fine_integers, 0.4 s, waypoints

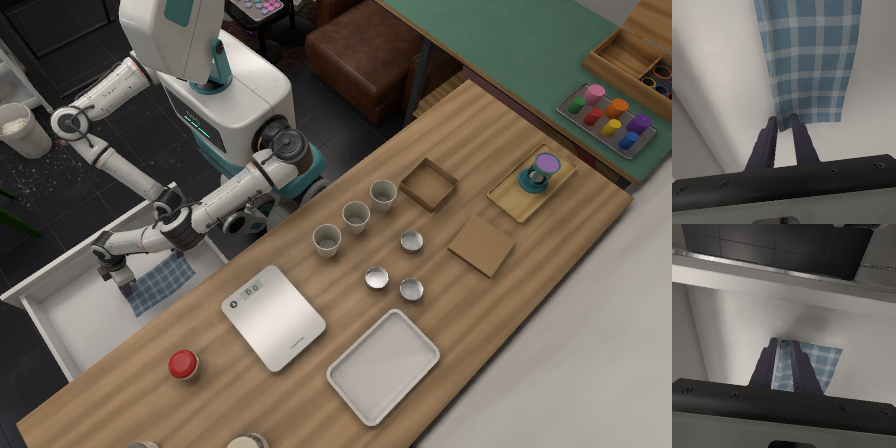R 376 -25 636, 26 -2 -97, 7 100 0, 22. L 569 -37 636, 26 -2 -97, 7 100 0, 22. Base. Camera 426 719 1932, -34 -29 -90, -68 73 1
37596,-2453,63577,1081,28796,-110,2242,56929,-3730,63612,1047,28749,-119,2244,0,0,0

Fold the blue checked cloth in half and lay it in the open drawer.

37492,-4532,68826,1087,28782,-126,2242,56773,-5825,68831,1053,28748,-103,2244,-25,-10,0
